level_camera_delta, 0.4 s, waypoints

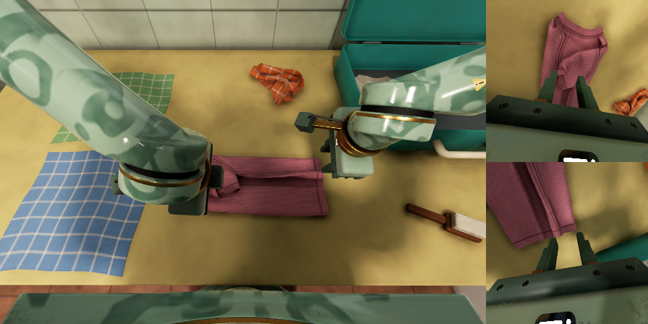R 177 387 231, 1 96 27, 4 -27 96, 34. L -74 381 172, 1 95 31, 5 -31 95, 34. Base. Head 0 60. Camera 1239, 0 87 50, 100 0 0

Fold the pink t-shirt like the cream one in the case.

R509467507486536505503 L484461502489531507503 E500500
